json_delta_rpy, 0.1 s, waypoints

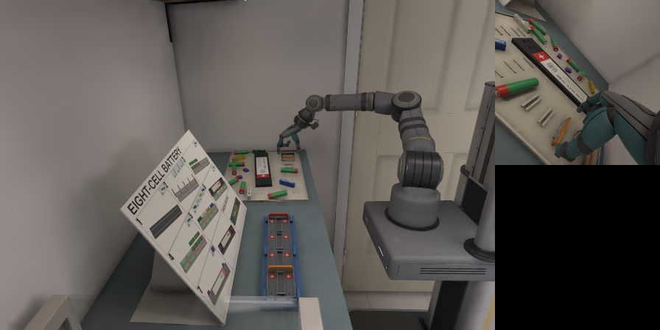R 417 -353 907, 0 0 -100, 100 1 0, 43, tips 13 1 104, 13 77 105, 5 36 62. Base. Camera 461 853 1389, 9 -91 -41, -100 -8 -6

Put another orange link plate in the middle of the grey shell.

{"arm": {"position": {"x": 0.2, "y": 0.3, "z": -9.3}, "thumb": {"thumb_x": -0.1, "thumb_y": 0.1, "thumb_z": 0.0}, "index": {"index_x": 0.1, "index_y": 0.7, "index_z": -0.1}, "middle": {"middle_x": 0.0, "middle_y": 0.1, "middle_z": -0.3}}, "base": {"forward": 0.4, "left": 0.3, "turn_left": 0.0}}
